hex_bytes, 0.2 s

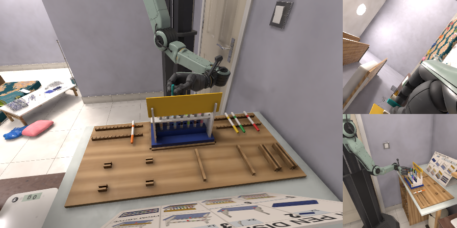R 6 292 510, -43 -2 -90, -90 1 43, 0, tips 20 44 148, 22 69 150, 8 53 78, -13 51 69. Base. Camera 489, -1 62 79, 100 1 0

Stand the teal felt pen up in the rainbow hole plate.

7B17F47FD8017FF7E3FFF800800800800800800800800800800800800800800800
